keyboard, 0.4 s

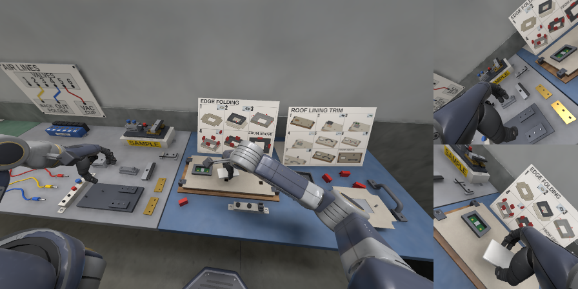R 48 491 363, 1 100 -1, -16 1 99, 43, tips 15 17 124, 24 74 125, 6 75 125, -10 43 56, -22 42 51. L -384 397 296, -1 100 0, -12 0 -99, 61, tips 15 -9 124, 24 -84 125, 7 -84 125, -10 -41 66, -21 -39 59. Base. Head 7 43. Camera 596, 0 68 73, 100 0 0

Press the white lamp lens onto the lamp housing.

R> a77 f4 w40 e10 x15 L> x1
